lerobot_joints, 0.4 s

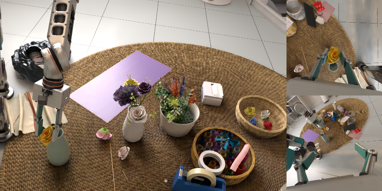R joints 48 36 -39 103 -117 68 -73, 500 -80 439, -4 80 -60, 96 -12 -23, 144. L joints 7 33 -9 105 -161 56 -40, 387 352 268, 25 -22 -94, -59 -81 3, 46. Torso joints 52. Camera 1054 377 1049, -67 31 -67, 31 94 11
{"right_j1.pos": 47.6, "right_j2.pos": 36.0, "right_j3.pos": -39.1, "right_j4.pos": 102.8, "right_j5.pos": -117.1, "right_j6.pos": 68.3, "right_j7.pos": -72.9, "right_grip.pos": 100, "left_j1.pos": 7.0, "left_j2.pos": 33.1, "left_j3.pos": -8.7, "left_j4.pos": 105.1, "left_j5.pos": -160.6, "left_j6.pos": 56.3, "left_j7.pos": -39.7, "left_grip.pos": 32, "t1.pos": 52.3}

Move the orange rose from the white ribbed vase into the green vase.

{"right_j1.pos": 47.6, "right_j2.pos": 36.1, "right_j3.pos": -39.1, "right_j4.pos": 102.9, "right_j5.pos": -117.2, "right_j6.pos": 68.3, "right_j7.pos": -72.9, "right_grip.pos": 100, "left_j1.pos": 7.1, "left_j2.pos": 33.0, "left_j3.pos": -8.8, "left_j4.pos": 105.1, "left_j5.pos": -161.0, "left_j6.pos": 56.4, "left_j7.pos": -39.6, "left_grip.pos": 58, "t1.pos": 52.1}
